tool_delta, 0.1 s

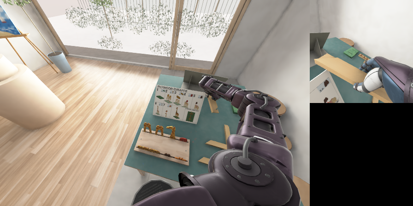R 393 517 521, 5 94 33, 99 0 -15, 36, tips 12 23 106, 20 71 106, 2 72 108, -8 34 55, -18 33 50. Base. Head -24 48. Camera 1644, 0 75 67, 100 0 0

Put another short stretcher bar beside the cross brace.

R479549499496499511485t502511498i500495500m500496500r500500500l500500500 B500500500 E501500
